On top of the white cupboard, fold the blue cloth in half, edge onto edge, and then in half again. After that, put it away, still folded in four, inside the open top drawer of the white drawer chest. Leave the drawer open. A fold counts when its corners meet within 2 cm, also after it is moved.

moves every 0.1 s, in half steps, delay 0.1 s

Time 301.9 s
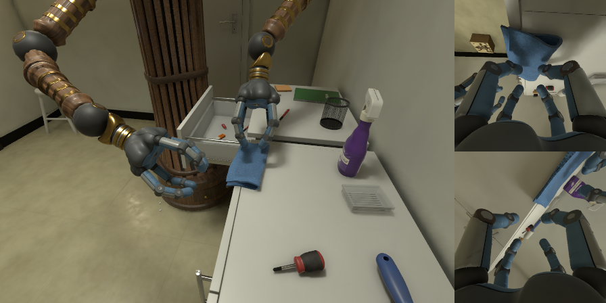C536 R480593352587542475532412466071t500455679i544500679m500545679r455500679e347536442 L520590386491579439578543545051t500535679i536500679m500465679r465500679e577479500

R500512513569528470500e511524511 L505530527500498500500
R504518514571524472500e518526509 L503536512
R504520514571522472500e521526509 L501530506
R506520515574522471500e522526507 L500516503
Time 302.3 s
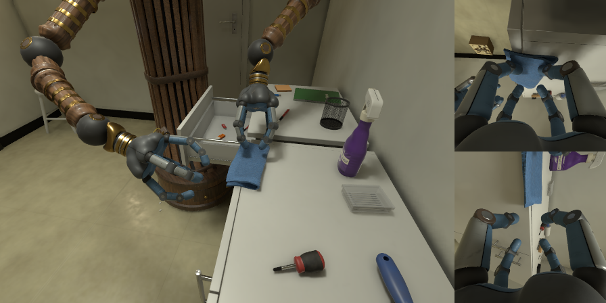C536 R480597354591535476502440420071t500455679i544500679m500545679r455500679e348541445 L521596390492579439577543546051t500535679i536500679m500465679r465500679e581484504

R508522516574522471500e524526509
R510522516571522472500e524530514 L500504503t500502500
R512522517571522472500e529542525
R515520520572520473500e531548532 Lt500503501
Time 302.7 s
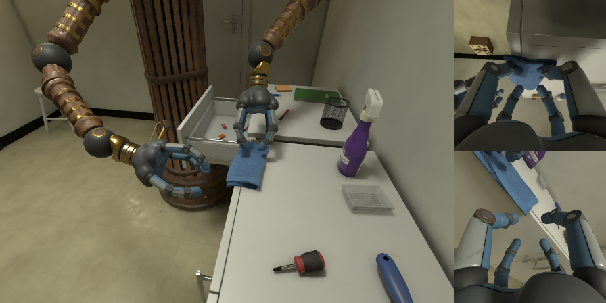C536 R482602358594526478479494402071t500455679i544500679m500545679r455500679e351546448 L521597390492579439578543546048t500533678i534499679m500465679r465500679e580486504

R519518525573518476500e529542528
R522516527567516479500e525532523 Lt500504502
R523514526559514480500e525528520
R521510522548512484500e522524517 Lt500504502
